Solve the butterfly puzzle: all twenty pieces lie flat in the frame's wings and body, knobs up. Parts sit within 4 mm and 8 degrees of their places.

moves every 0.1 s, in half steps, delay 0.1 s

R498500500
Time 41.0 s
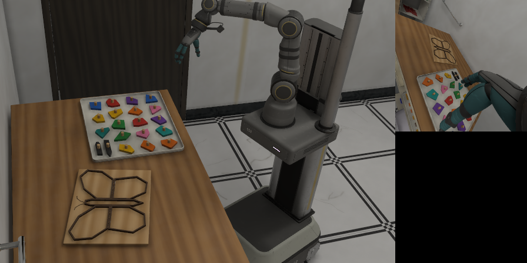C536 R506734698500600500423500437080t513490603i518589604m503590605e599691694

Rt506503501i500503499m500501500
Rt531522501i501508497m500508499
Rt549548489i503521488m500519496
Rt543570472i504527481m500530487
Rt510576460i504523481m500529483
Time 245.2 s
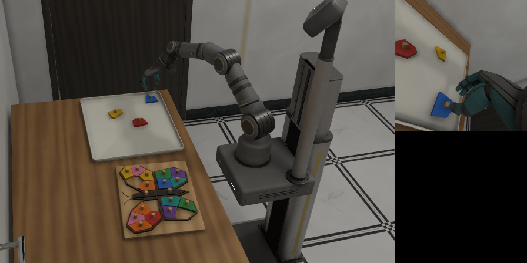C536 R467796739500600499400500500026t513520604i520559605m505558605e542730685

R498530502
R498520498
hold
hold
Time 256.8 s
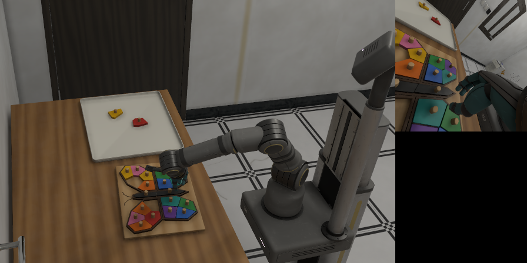C536 R500793584500600501541499591026t513520604i520559605m505559605e565718558

B500428500
B500426500
B500427500
B500429500
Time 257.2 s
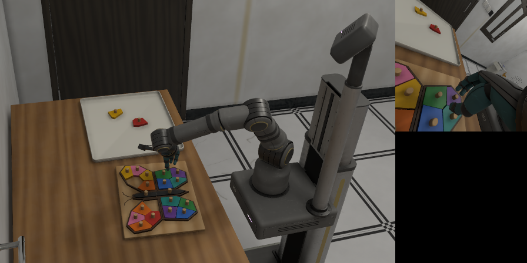C536 R493793608500600501541499591026t513520604i520559605m505559605e559718579

B500432500
B500438500
B500445500
B500454500
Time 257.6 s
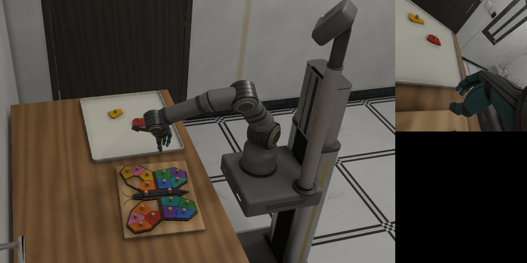C536 R485793634500600501541499591026t513520604i520559605m505559605e551718605

B500463500
B500474500
B500486500
hold
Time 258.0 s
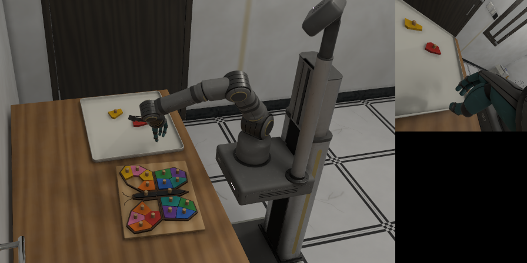C536 R481793647500600501541499591026t513520604i520559605m505559605e546718621

hold
hold
hold
hold
hold
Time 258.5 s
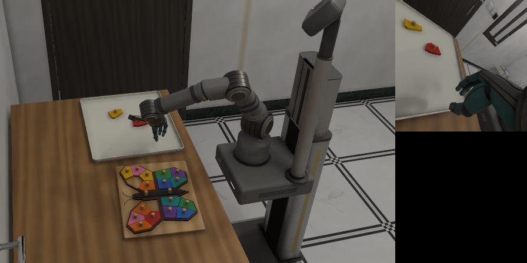C536 R482793647500600501541499591026t513520604i520559605m505559605e546718621

R496498506500494500500
R490496512500488500500
R478496526500474500500
R469498540500462500500
R455500557500444500500
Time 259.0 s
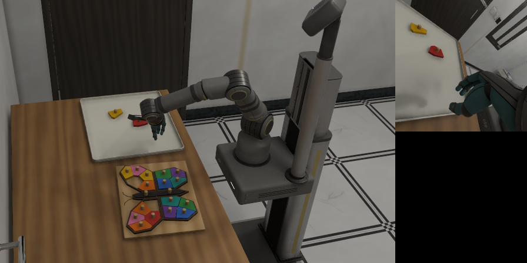C536 R479793650500600501530499595026t513520604i520559605m505559605e546717622

R445500567500432500500
R437498575500424500500
R433498579500420500500
R433498581500418500500
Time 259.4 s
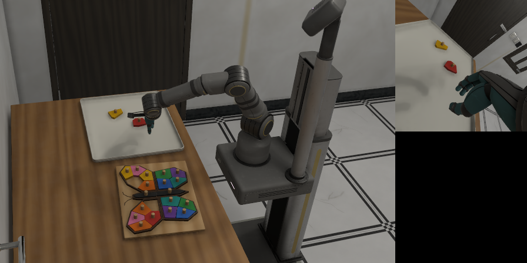C536 R469793661500600501490499600026t513520604i520559605m505559605e546715627

R433500583500416500500
R433500583498416502500
R433500583498416502500
R433498581498416502500
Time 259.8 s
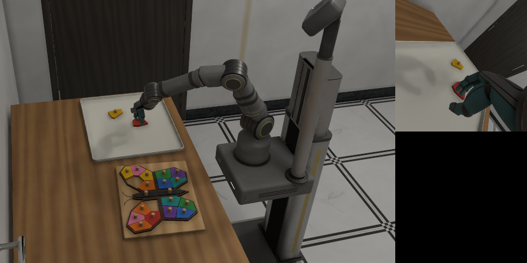C536 R460793673501600500451500587026t513520604i520559605m505559605e545714633

R433498583500416502500
R433498583500418502500
R431498585500418502500
R431498583500418502500
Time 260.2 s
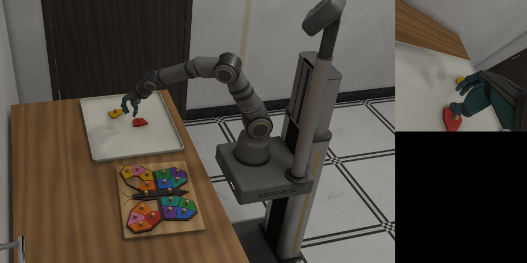C536 R448793688502600500413501550026t513520604i520559605m505559605e538716651

R431496583498418502500
R435496579498422504500
R441496573498428504500
R453502559498440504500
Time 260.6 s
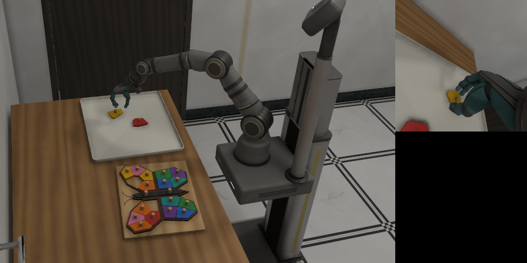C536 R437793701501600501400501508026t513520604i520559605m505559605e532726671

R465510544498454502500
R478526526498472502500
R488538514498486502500
R496540506
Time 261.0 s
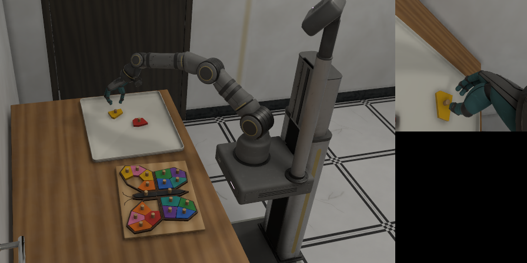C536 R432796707501600500401501487026t513520604i520559605m505559605e527738679

R500532502
R500518500
hold
hold
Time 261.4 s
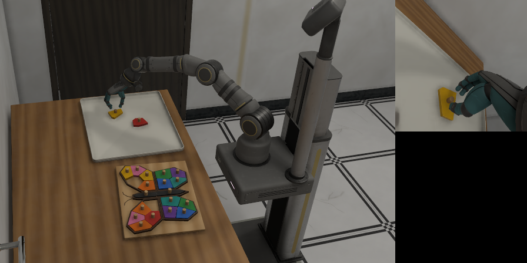C536 R432800707500600500401500486026t513520604i520559605m505559605e527739680

hold
hold
hold
R500500498
hold
hold
R500498498
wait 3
R500514500500498500500t500502500i500497500m500497500
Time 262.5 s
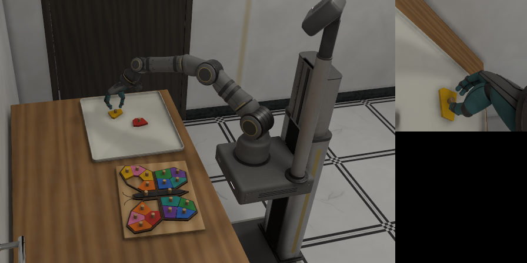C536 R432800707500600500401500486026t513520604i520559605m505559605e527739680

R500528500t500504500i500495500m500495500
R500532500t500504500m500494500
R500524500t500504500i500495500m500494500
Rt500503500i500495500m500494500
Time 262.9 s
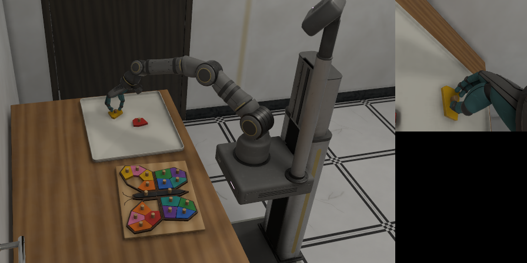C536 R432804707500600500401500485018t513523604i520554605m505554606e527740681

Rt500503500i500495500m500494500
Rt499503500i499495500m500494500
Rt499504500i499495500m500494499
Rt500504500i500495500m500494499
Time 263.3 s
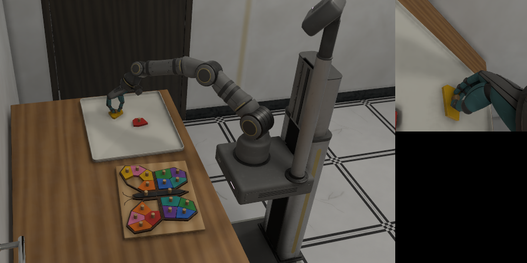C536 R432805707500600500401500485008t513527604i520548606m505546606e526741681

Rt500499500i500494500m500499499
R500494500t500504499i500498499m500498499
R500484500t501508497i499497498m500498498
R500466498t501508498i499499498m500498499
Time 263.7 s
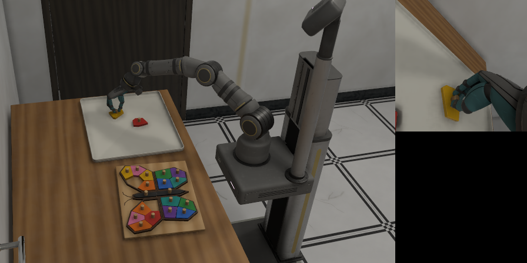C536 R432805707500600500401500485006t512527604i521546606m505544605e527740681

R502444496502502500500t501506499i499499499m500499500
R504436484502508500500t501504499i499497499
R512440468500518500500
R519458440500534500500m500498499
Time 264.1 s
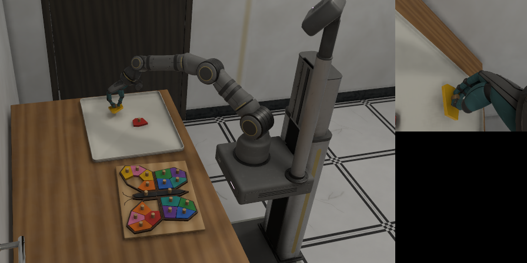C536 R433796705500600500401500489005t513528604i520548606m506545605e528735678

R531478414500550500500
R541492389500562498500t500505499
R548498375500572498500
R550498369500576500500t500506498i499496498
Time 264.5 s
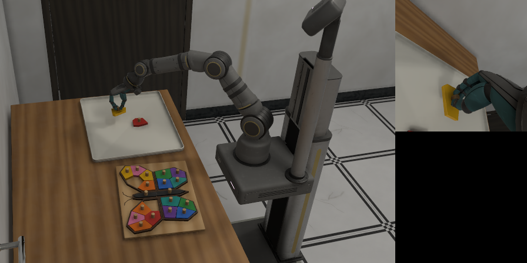C536 R439793689501600500402501521005t513528604i520547606m506545605e534721662

R550498365500580500500
R550498363500580500500
R550498361502582500500i499496499
R550496359504584500500
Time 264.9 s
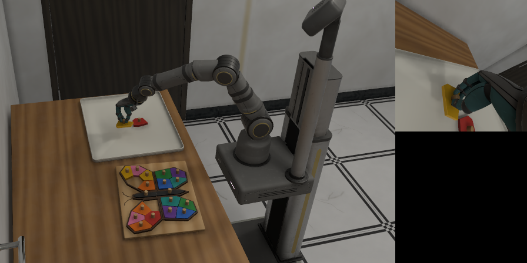C536 R446794669500600499418501557005t513528604i520547605m506545605e539716643

R552496359504584500500
R552496357504584500500
R552498357502584500500
R552500357502584498500
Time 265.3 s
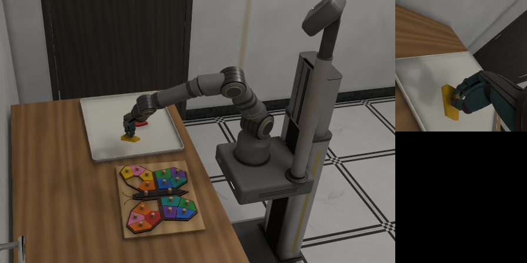C536 R455793646499600499453500588005t513528604i520547605m506545605e543717626

R552502357502582498500
R548502365502576496500
R542504383500566498500
R533504410500552498500
